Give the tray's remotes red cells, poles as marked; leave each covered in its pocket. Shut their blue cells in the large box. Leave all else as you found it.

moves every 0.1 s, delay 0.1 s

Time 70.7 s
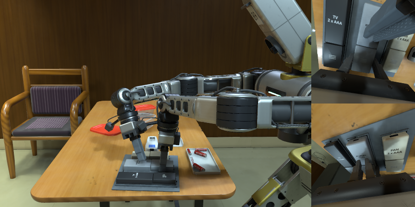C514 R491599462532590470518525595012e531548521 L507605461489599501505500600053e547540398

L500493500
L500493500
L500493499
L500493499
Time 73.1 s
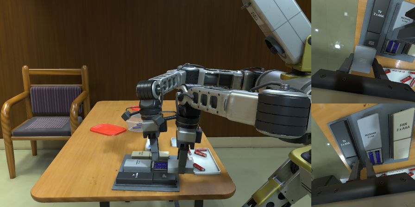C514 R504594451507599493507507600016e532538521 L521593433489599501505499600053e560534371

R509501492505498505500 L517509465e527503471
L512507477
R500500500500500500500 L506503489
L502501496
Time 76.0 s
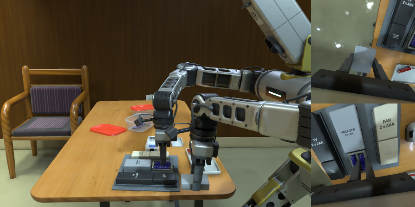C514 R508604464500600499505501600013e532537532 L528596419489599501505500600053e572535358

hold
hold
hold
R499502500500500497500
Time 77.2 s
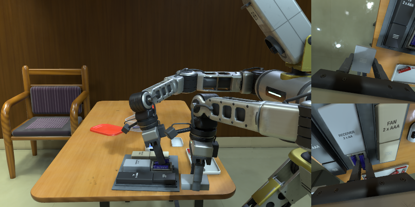C514 R508602464533594498505500600013e531543524 L528596419489599501505500600053e572535358

R505490500500500501500
R503485501500500503500
R500482505
R496484519500498502500
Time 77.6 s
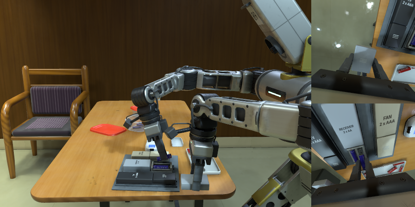C514 R509597464531595498505501600013e531540526 L528596419489599501505500600053e572535358

R492489532500497503500
R489491542499497503500
R488491547499496504500
R488490549500496504500
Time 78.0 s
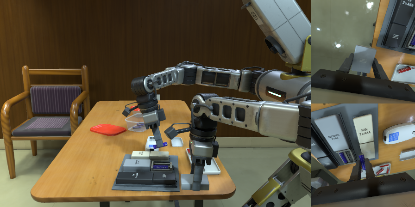C514 R505592480527596498501502600013e533537537 L528596419489599501505500600053e572535358

R488490549500496504500
R487493549499496504500
R487494549499496504500
R488495549500496504500
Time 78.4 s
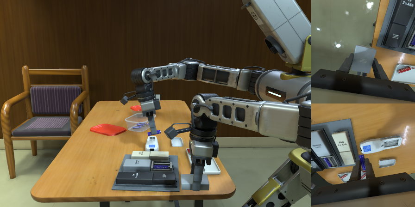C514 R500588501520598498495503600013e537535553 L528596419489599501505500600053e572535358

R487496550500496505500
R487499550500496505500
R487500550500496504500e515499522
R487501550500496504500e515498520
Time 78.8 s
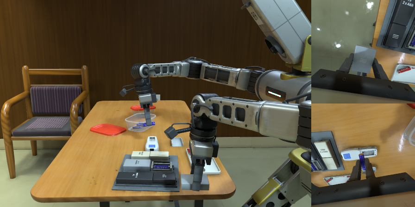C514 R494587523514599499488503599013e544535565 L528596419489599501505500600053e572535358

R488502549500496505500
R488504550501496505500
R487506549501496504500
R487506549500496504500
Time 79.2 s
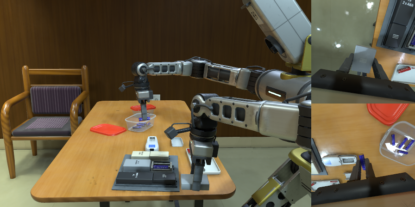C514 R488588546507600500482502598013e550535574 L528596419489599501505500600053e572535358

R488506548500497505500
R490505539500497504500
R493504528501498503500
R496502515501499502500
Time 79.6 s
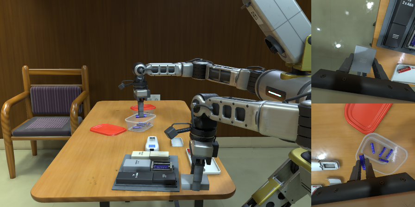C514 R483591564502600499477501597013e554538577 L528596419489599501505500600053e572535358

hold
hold
hold
hold
R499508504
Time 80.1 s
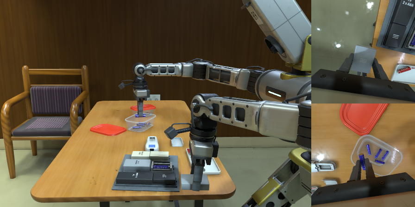C514 R483591567500600500476500597013e554538578 L528596419489599501505500600053e572535358

R498517508
R498525506
R499527502
R500522500
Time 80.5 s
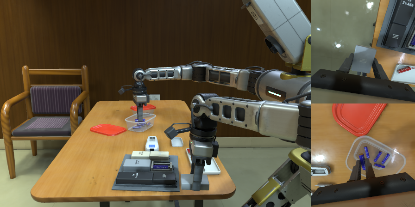C514 R482599569500600500476500597013e554540578 L528596419489599501505500600053e572535358

R500515500
R500509500
R500504500
R500501500
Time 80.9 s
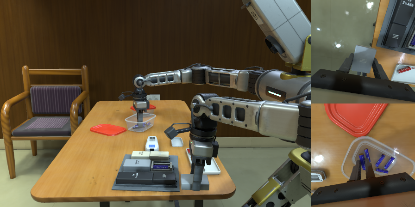C514 R482605569500600500476500597013e553543578 L528596419489599501505500600053e572535358

hold
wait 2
R500500500500500500510
R500500500500500500505
hold
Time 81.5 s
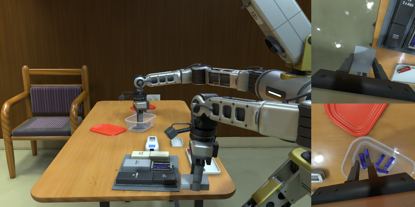C514 R482605569500600500476500597023e553543578 L528596419489599501505500600053e572535358

hold
hold
hold
R500487499500500500503
R502474497
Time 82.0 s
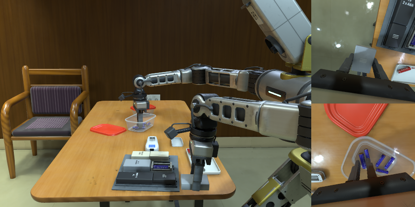C514 R482605569500600500476500597018e553543578 L528596419489599501505500600053e572535358

R506471493500502500500
R510476488500505500500
R517485479500508500500
R524493470500511500500e514494511
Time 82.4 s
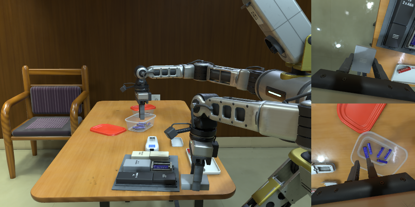C514 R487593563500600500483500599021e557539581 L528596419489599501505500600053e572535358

R531498461500515500500e512496510
R536499454499517499500e512498509
R539500451499518499500
R539500450500519499500
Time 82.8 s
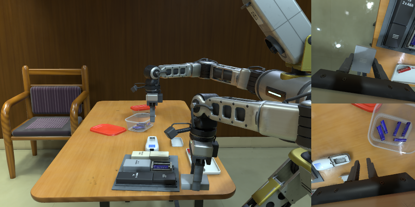C514 R500592547500600500504500600021e561538584 L528597419489599501505500600053e572535358

R539499450500519499500
R540500450499518500500
R540502450499518500500
R539503450499518499500e484493486
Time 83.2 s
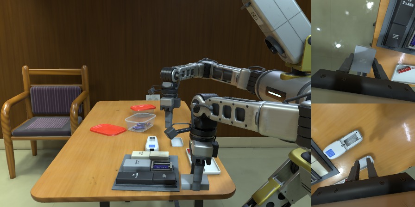C514 R517592525499600500532500595021e561537584 L528596419489599501505500600053e572536358

R539505450499518499500
R539507450500518499500
R537509452500518499500
R534509456499517499500
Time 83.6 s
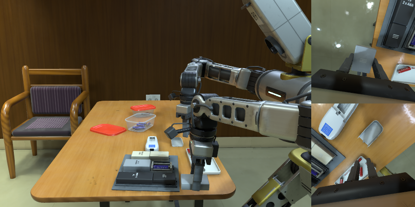C514 R535595504500600500556500583021e552535576 L528596419489599500505500600053e572536358

R527507466499513500500
R519505476499508500500
R509503487499504499500
R503501496
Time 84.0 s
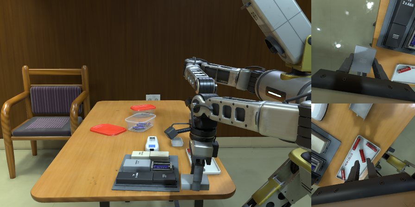C514 R545597491500600500569500572021e543534563 L528596419489599501505500600053e572536358

R500500500500500500500
hold
hold
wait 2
R497509502
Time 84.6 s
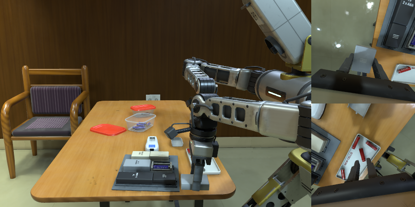C514 R545597490500600500570500572021e542535562 L528596419489599501505500600053e572536358

R494518505e501507502
R495520504e500508501
R498516501e499507499
R500512500
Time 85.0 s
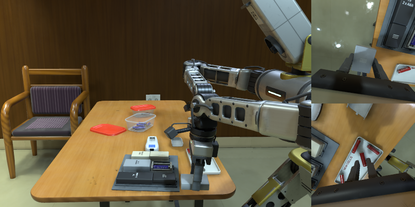C514 R544603492500600500570500572021e542537563 L528596419489599501505500600053e572535358

R500507500
hold
R500501500
hold
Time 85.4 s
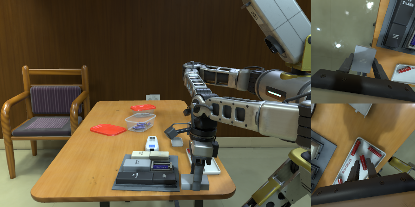C514 R543607492500600500570500572021e542539563 L528596419489599501505500600053e572535358

hold
R500500500500499500493
hold
R500500500500500500500
R500500500500500500495
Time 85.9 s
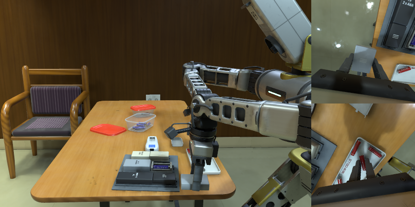C514 R543607492500600500569500572014e542539563 L528596419489599501505500600053e572535358

hold
R500500500500500500495
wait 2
R501489500
R499479499500499500500
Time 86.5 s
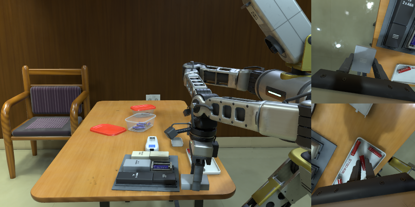C514 R543607492500600500569500572013e542539563 L528596419489599501505500600053e572535358

R490479493500493500500
R480484485500486499500
R471486478500478500500
R465486473500473500500
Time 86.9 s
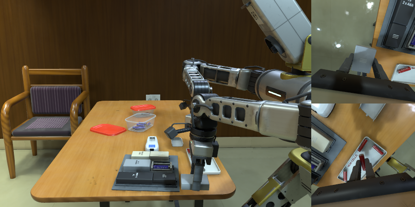C514 R539599488500600500561500579013e541535560 L528596419489599501505500600053e572535358

R461489470500470500500
R462494471500470501500
R468498476499476501500
R476499483499482501500
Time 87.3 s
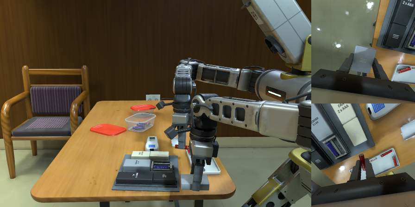C514 R523594476501600500522499598013e535535547 L528596419489599500505500600053e572535358

R487500491500490501500
hold
hold
hold
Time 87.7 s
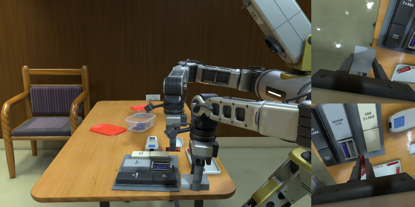C514 R517594471500600500505500600013e534535541 L528596419489599501505500600053e572535358

hold
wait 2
R497502497499500496500
R493504493499500492500
R487507488499500487500
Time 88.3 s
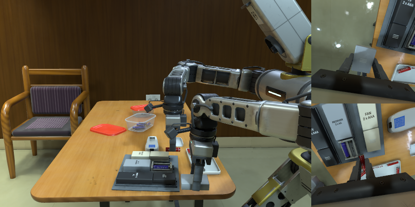C514 R516595470504600499505500600013e533537539 L528596419489599501505500600053e572535358

R483509485499500483500
R486511487499500485500
R491512491499500491500
R495511496500500496500
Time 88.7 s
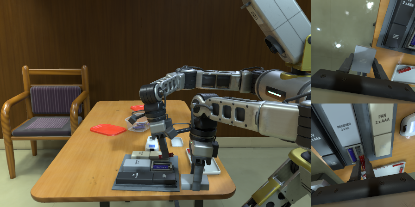C514 R510598465524597499505500600013e532542529 L528597419489599501505500600053e572535358

R498511499
R498507500
R497504500
R496501500
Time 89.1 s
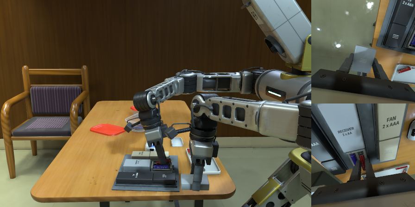C514 R509602464528596499505500600013e531544526 L528596419489599501505500600053e572535358

R495500500
R495500500500500503500
R496501500500500507500
R498503500500500511500
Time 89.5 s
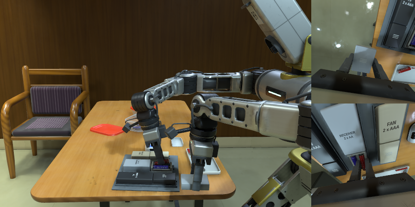C514 R507603464527596499505500600013e531545525 L528596419489599501505500600053e572535358

R498503500500500514500
R499504500501500514500
R499504500501500513500
R499503500500500509500
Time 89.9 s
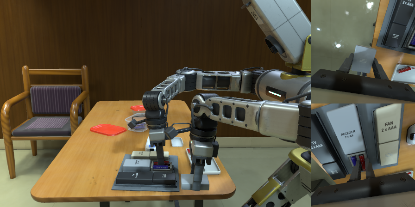C514 R507604464509600500504500600013e532542530 L528596419489599501505500600053e572535358

R499503500
R499503500500500501500
hold
hold
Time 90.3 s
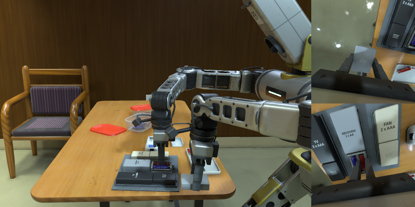C514 R507604464501600500504500600013e532541531 L528596419489599501505500600053e572535358

R499502501500500500510
R499502501500500500503
R500502500
hold
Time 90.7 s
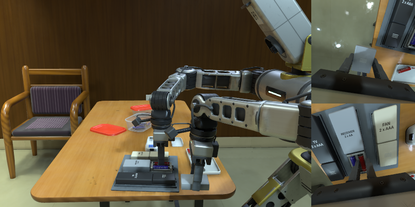C514 R507604464501600500504500600017e532541531 L528596419489599501505500600053e572535358

hold
hold
hold
hold
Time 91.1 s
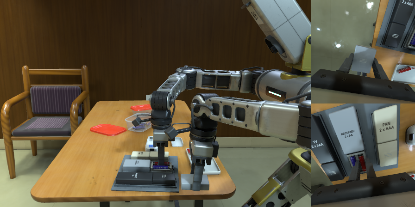C514 R507604464501600500504500600017e532541532 L528596419489599501505500600053e572535358

hold
R500497501e500495499
R500492501
R500489500
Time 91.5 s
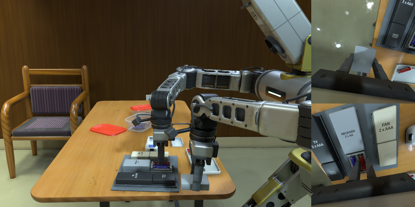C514 R507603464501600500504500600016e532539532 L528597419489599501505500600053e572536358

R500492499
R500496493
R500500489
R500504492
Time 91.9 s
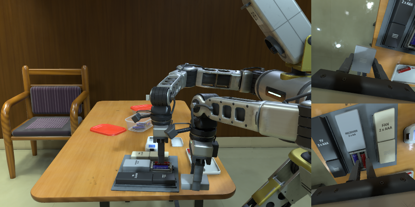C514 R507600462501600500504500600016e532538531 L528596419489599501505500600053e572536358

R500506497
R500506500
R500505500
R500504500
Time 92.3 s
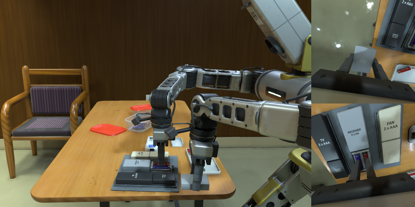C514 R507602461500600500504500600016e532539528 L528596419489599501505500600053e572535358

hold
hold
hold
hold
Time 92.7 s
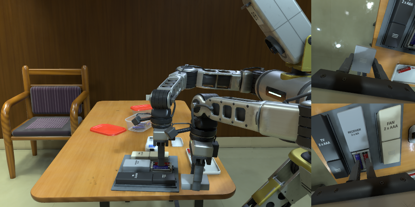C514 R507602461500600500504500600016e532539528 L528596419489599501505500600053e572536358

hold
hold
hold
hold
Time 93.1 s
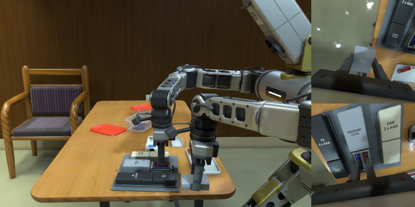C514 R507602461500600500504500600016e532539528 L528596419489599501505500600053e572536358

R500500501
R500496499
R498495493
R497497488
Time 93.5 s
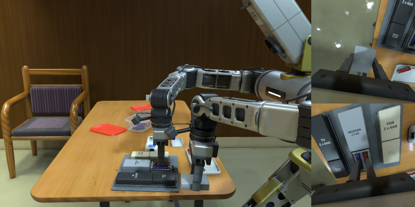C514 R506601460501600500504500600016e532539527 L528596419489599501505500600053e572536358

R498502491
R499505497
R500508500
R500510500
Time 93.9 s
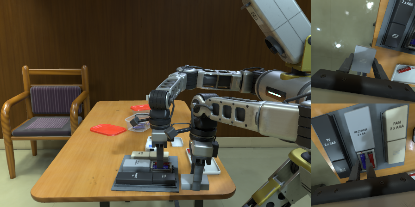C514 R506602458501600500504500600016e531540524 L528596419489599501505500600053e572536358

R500507500
R500505500
R500505500
hold
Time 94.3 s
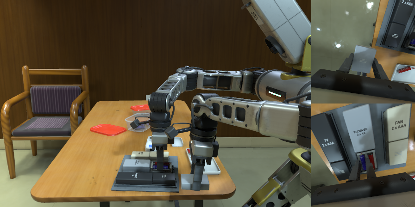C514 R506604458501600500504500600016e531541524 L528596419489599501505500600053e572535358

hold
hold
R500503500500500500494
hold
